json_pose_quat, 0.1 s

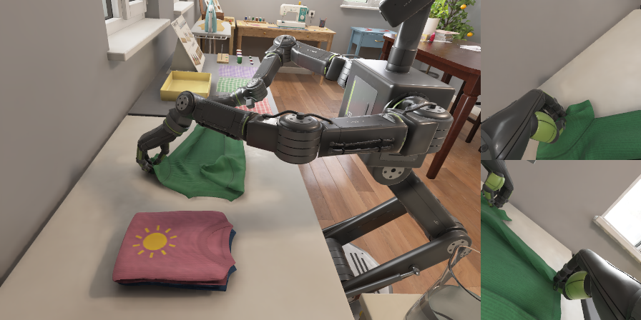R 565 -187 25, 42 0 -91, 91 0 42, 0, tips 15 39 125, 21 51 126, 2 47 125, -13 47 121, -28 49 110. L 696 92 14, 2 0 -100, -100 1 -2, 0, tips 16 -47 119, 21 -59 124, 4 -56 123, -13 -57 121, -28 -58 109. Base. Camera 514 835 495, -7 -85 -52, -100 4 7
{"right": {"position": [0.565, -0.187, 0.025], "rotation": [0.153, 0.690, 0.691, 0.151], "gripper": 0.000, "thumb": [0.015, 0.039, 0.125], "index": [0.021, 0.051, 0.126], "middle": [0.002, 0.047, 0.125], "ring": [-0.013, 0.047, 0.121], "little": [-0.028, 0.049, 0.110]}, "left": {"position": [0.696, 0.092, 0.014], "rotation": [0.007, -0.704, 0.711, -0.009], "gripper": 0.000, "thumb": [0.016, -0.047, 0.119], "index": [0.021, -0.059, 0.124], "middle": [0.004, -0.056, 0.123], "ring": [-0.013, -0.057, 0.121], "little": [-0.028, -0.058, 0.109]}, "base": [0.000, 0.000, 0.000]}

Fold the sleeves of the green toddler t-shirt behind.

{"right": {"thumb": [0.018, 0.072, 0.110], "index": [0.019, 0.032, 0.118], "middle": [0.005, 0.039, 0.121]}, "left": {"position": [0.691, 0.092, 0.009], "rotation": [0.005, -0.704, 0.711, -0.003], "thumb": [0.018, -0.061, 0.113], "index": [0.020, -0.045, 0.120], "middle": [0.004, -0.053, 0.122], "ring": [-0.013, -0.055, 0.121], "little": [-0.027, -0.057, 0.109]}}
